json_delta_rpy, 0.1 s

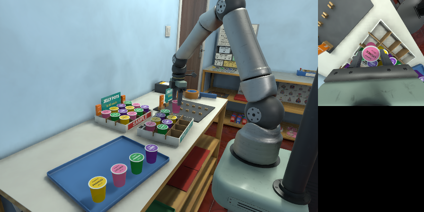R 459 -252 897, 0 1 -100, -77 64 1, 53. Base. Camera 49 720 1262, 44 -83 -35, -87 -48 4

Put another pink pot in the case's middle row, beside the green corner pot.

{"arm": {"position": {"x": 0.5, "y": -0.9, "z": -4.4}, "grip": 0.36}}
